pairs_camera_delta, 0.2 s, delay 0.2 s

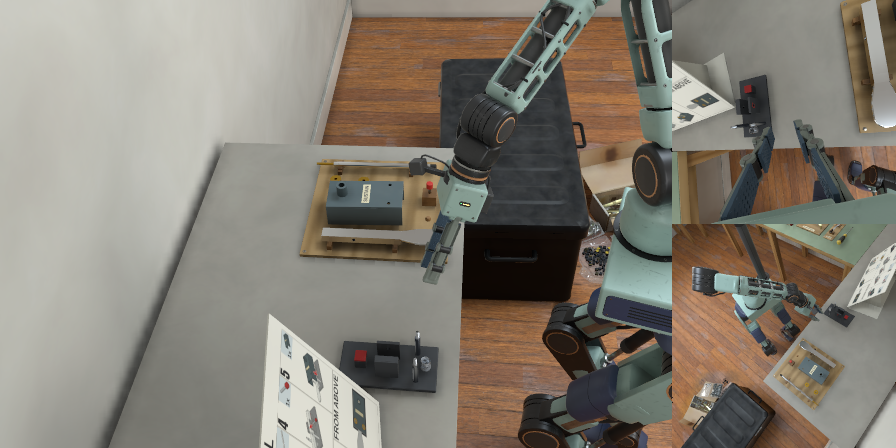R 168 71 1323, -26 83 49, 2 -50 86, 36. Base. Camera 1957, -9 -70 -71

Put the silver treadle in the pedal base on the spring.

position x=-17 y=-72 z=+64 rotation rx=+5.9 ry=-0.8 rz=+4.5 | base forward=+0 left=+0 turn_left=+0.0
